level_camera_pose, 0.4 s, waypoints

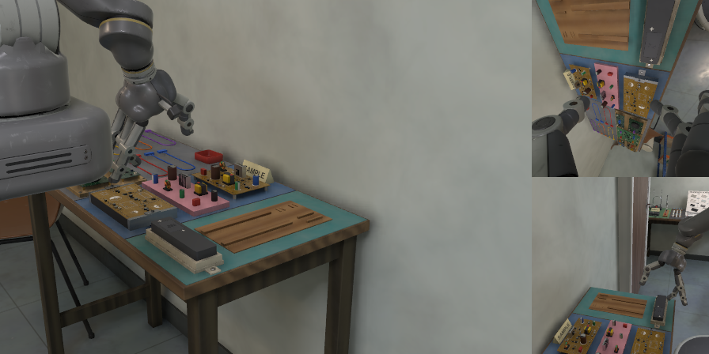R -213 315 1129, 8 87 49, -75 38 -54, 104, tips 0 -65 176, 30 124 157, 0 63 178, -30 122 160. Base. Camera 521, 0 33 95, 100 -1 0
R447579532508587549425538446104t500500500i500500500m500500500r500500500 B500500500

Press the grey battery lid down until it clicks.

done
